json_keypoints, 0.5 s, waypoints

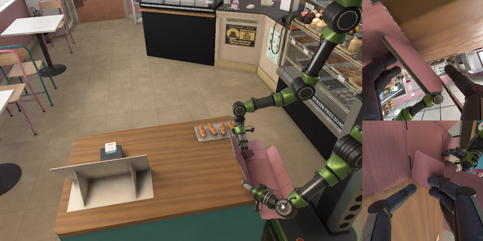R 487 -141 52, 5 85 -53, 2 53 85, 19, tips 0 -19 145, 12 17 146, -12 18 147. L 518 87 42, -3 -86 -52, 90 -24 36, 78, tips 0 47 146, 12 -50 145, -12 -45 147. Base. Camera 943 877 1123, -9 -78 -62, -99 15 -4
{"right": {"points": [480.4, -242.4, 115.0, 486.1, -151.0, 35.1, 487.0, -130.3, 68.3], "thumb": [0.0, -19.1, 145.4], "index": [11.5, 16.6, 146.3], "middle": [-11.5, 17.7, 146.6]}, "left": {"points": [521.0, 189.5, 103.5, 562.0, 74.8, 59.1, 473.7, 98.5, 24.3], "thumb": [0.0, 47.4, 145.6], "index": [11.5, -49.8, 145.4], "middle": [-11.5, -45.4, 146.8]}, "base": [0.0, 0.0, 0.000]}

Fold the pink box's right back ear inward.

{"right": {"points": [498.7, -189.0, 106.7, 503.8, -97.7, 26.4, 504.6, -76.2, 61.3], "thumb": [0.0, -18.5, 145.2], "index": [11.5, 18.2, 145.9], "middle": [-11.5, 19.8, 147.0]}, "left": {"points": [513.3, 188.0, 94.8, 560.2, 72.0, 52.5, 461.8, 99.5, 11.4], "thumb": [0.0, 46.3, 146.0], "index": [11.5, -75.9, 142.4], "middle": [-11.5, -45.8, 146.8]}}
